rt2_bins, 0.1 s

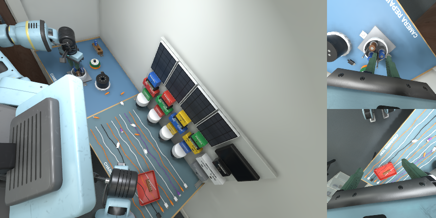R 430 -46 250, 0 0 -100, 0 100 0, 110. L 124 599 96, 1 1 -100, -92 39 0, 27. Base. Camera 385 -59 940, 29 45 -84, 95 -2 32

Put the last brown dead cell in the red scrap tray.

0 128 128 128 128 128 128 0 128 128 140 128 128 139 193 128 128 128
